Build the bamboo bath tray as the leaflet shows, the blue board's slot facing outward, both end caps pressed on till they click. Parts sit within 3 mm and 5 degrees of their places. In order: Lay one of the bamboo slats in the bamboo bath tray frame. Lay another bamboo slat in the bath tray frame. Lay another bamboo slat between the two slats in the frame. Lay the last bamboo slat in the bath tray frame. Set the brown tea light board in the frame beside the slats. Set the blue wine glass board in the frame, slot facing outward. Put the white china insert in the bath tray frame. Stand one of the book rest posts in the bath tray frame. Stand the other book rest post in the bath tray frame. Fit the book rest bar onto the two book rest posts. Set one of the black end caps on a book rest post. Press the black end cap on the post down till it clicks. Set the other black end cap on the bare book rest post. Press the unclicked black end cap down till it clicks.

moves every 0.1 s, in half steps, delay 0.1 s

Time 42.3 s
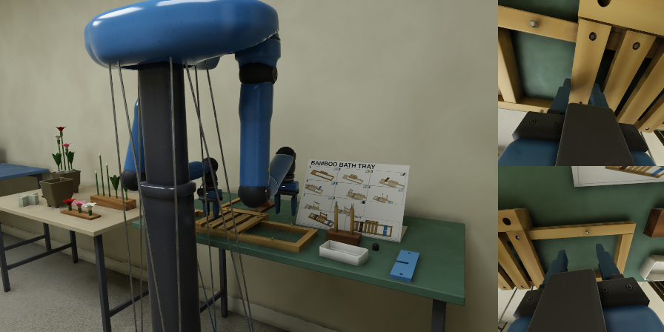C510 R535602584500600500591501459056e503561513 L457615613500600500586500448039e394557564

hold
L500504500500500500517
hold
hold
hold
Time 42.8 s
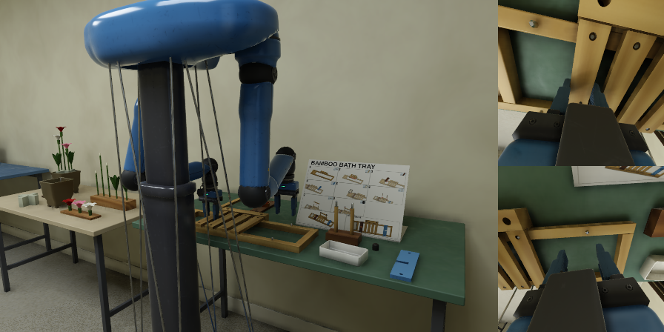C510 R535602584500600500591501459056e503561513 L457615613500600500586500448041e394557564

hold
hold
L500486500
L501462503
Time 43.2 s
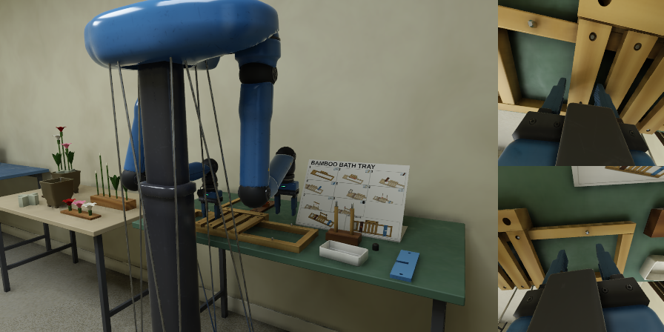C510 R535602584500600500591501459056e503561513 L457616613500600500586500448056e394557564

L515452514
L535458533
L554468552
L567478566499500502500
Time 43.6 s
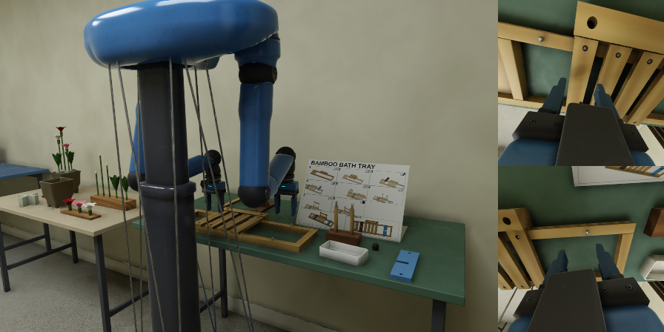C510 R534602584500600500591501459056e503561513 L462607618500600501586500448056e398559567

L576484575
L577490578
L577494578
L575494577
